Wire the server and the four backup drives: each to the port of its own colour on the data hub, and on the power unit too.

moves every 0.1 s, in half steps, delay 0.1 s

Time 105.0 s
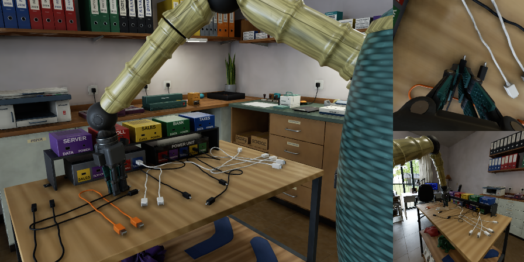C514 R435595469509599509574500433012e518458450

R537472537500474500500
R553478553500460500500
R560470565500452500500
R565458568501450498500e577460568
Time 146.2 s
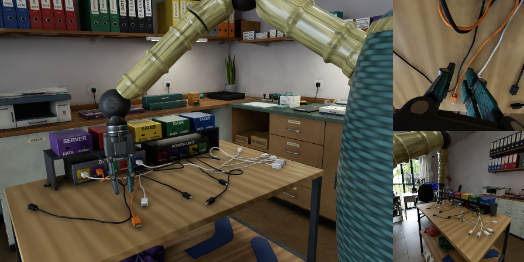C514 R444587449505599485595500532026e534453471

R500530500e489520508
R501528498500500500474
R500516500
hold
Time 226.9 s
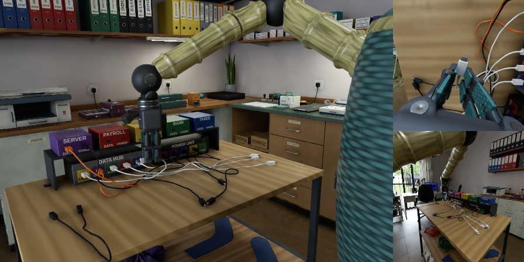C514 R463570469500600500472500596017e566461503

R512478541500576500500e520468488
R512474541500576500500e519466486
R511474538501574498500e518468485
R511472538501574498500e516468484
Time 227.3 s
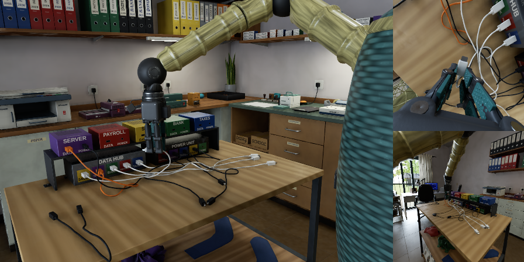C514 R466565478500600500530500595017e571454501

R509474542501574498500e514468483
R502480549500568500500e508476486
R492488555500554500500e500490491
R482498556503532499500e491506500
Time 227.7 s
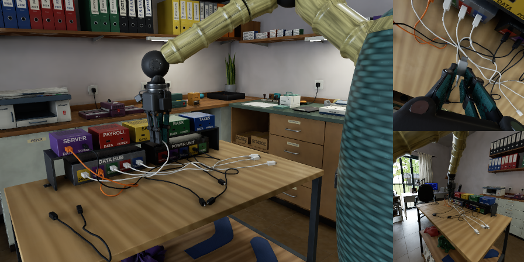C514 R467560489500600499575500567017e574447498

R475506553503514499500
R473512552
R473512549
R473512549
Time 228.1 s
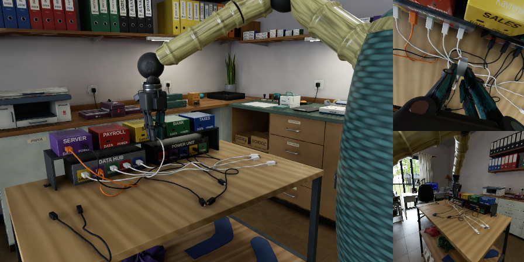C514 R462561501501600500581499558017e570451499

R474512547
R476510544e486530513
R480510537e488528514
R488506521e494514506
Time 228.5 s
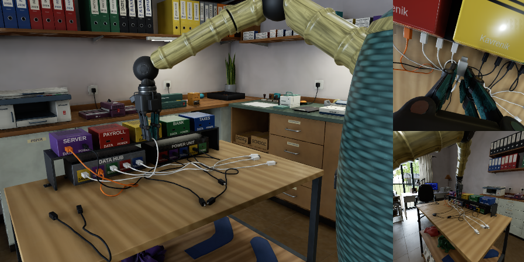C514 R456564511501600500581499558017e566457501

Re500502500
hold
hold
hold
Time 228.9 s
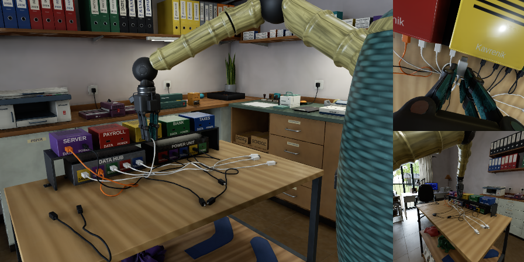C514 R456564513500600501581500558017e565459502

R500500500
hold
hold
R498498503499500502500
R493498508497500501500
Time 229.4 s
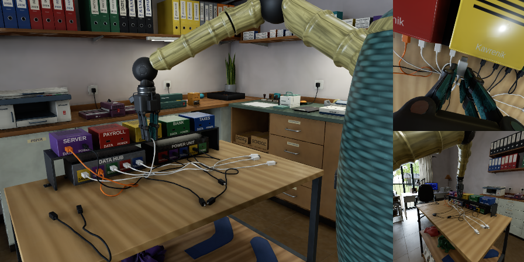C514 R456564513500600500581500559017e565459502

R492498509
R492500509
R494500506
R495500509
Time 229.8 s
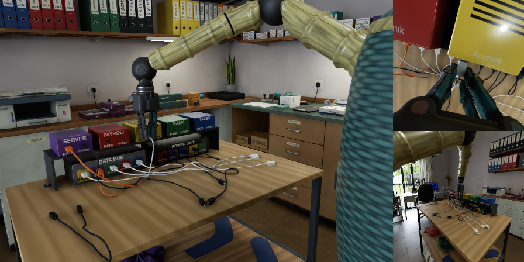C514 R454564515500600499581500558017e564460502

hold
hold
R492502509
R489502515
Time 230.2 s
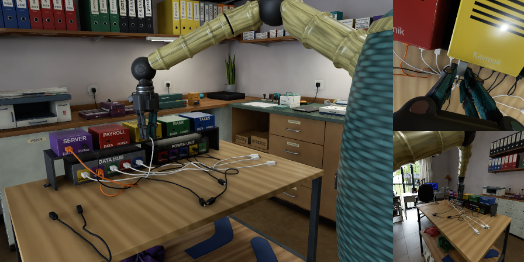C514 R454564515501600498581500559017e564461502

R488502518
R487502520
R487502520
hold
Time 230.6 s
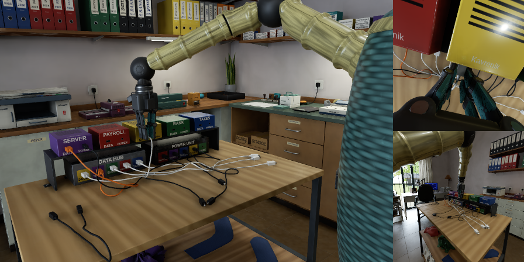C514 R453564516501600498581500558017e563462502

hold
R495502509
R498502503503500502515
R499502502
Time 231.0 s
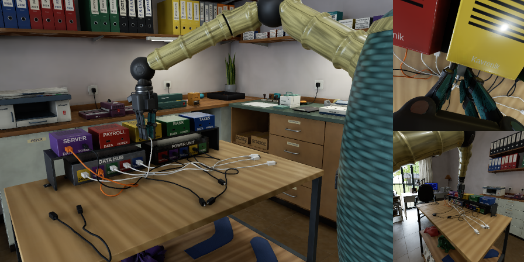C514 R453564516501600498581500558017e563462502

hold
hold
R502494497
R509478489
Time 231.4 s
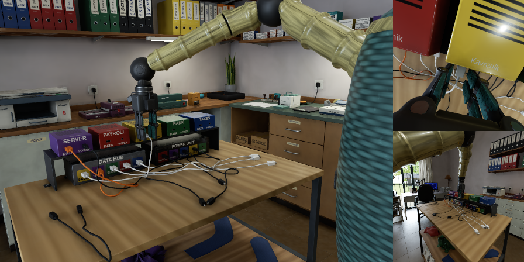C514 R453564516500600499581500558032e563461502

R517460478500496500500
R530452459500476500500
R537456445500456500500e549474507
R541476443500442500500e549488516
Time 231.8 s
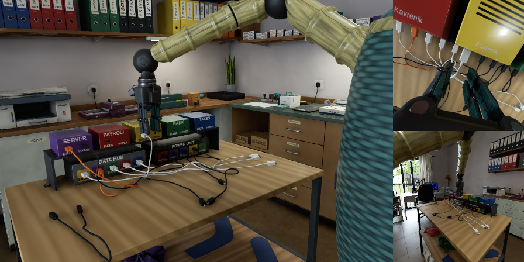C514 R458556510500600500573500568032e568455501

R540496445500432500500e542498519
R539502446498428499500e537504520
R538502444498428499500e535508520
R538504444500428500500e533510519
